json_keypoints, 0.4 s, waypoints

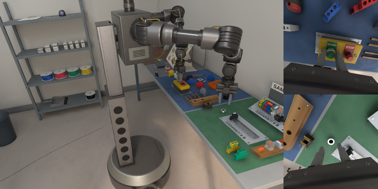R 498 -378 76, 0 0 -100, 76 -64 0, 41. L 396 28 73, -1 0 -100, -7 -100 0, 29. Base. Camera -192 -1201 698, 19 86 -48, 96 -26 -8
{"right": {"points": [498.2, -377.5, 196.0, 474.4, -357.8, 76.0, 521.2, -397.3, 75.9]}, "left": {"points": [396.9, 27.7, 193.0, 394.3, 3.1, 73.0, 397.6, 52.0, 72.9]}, "base": [0.0, 0.0, 0.000]}

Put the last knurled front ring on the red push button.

{"right": {"points": [498.1, -377.4, 196.1, 474.3, -357.7, 76.2, 521.1, -397.2, 76.0]}, "left": {"points": [397.3, 28.9, 193.8, 393.5, -3.1, 73.9, 399.0, 60.6, 73.7]}}
